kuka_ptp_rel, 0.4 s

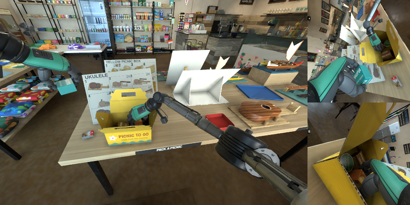R joints 65 16 -59 60 84 -60 -86, 601 9 54, 41 10 -91, -26 97 -1, 44, tips 15 17 124, 21 77 125, 4 77 125, -12 77 122, -28 76 110. L joints 73 58 -37 103 80 -81 -33, 536 253 338, 38 20 -90, -47 88 -1, 45, tips 17 -17 124, 21 -77 126, 4 -77 125, -13 -76 122, -27 -74 109. Torso joints 240. Base. Camera 123 -12 532, 80 -11 -59, -13 -99 1

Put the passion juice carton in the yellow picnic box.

R: PTP_REL {A1 0.44, A2 0.30, A3 0.10, A4 0.78, A5 -0.06, A6 -0.52, A7 0.81}
R: GRIP(47.3)
L: PTP_REL {A1 -0.23, A2 -0.21, A3 -0.14, A4 0.02, A5 -0.01, A6 0.25, A7 -0.36}
L: GRIP(30.2)
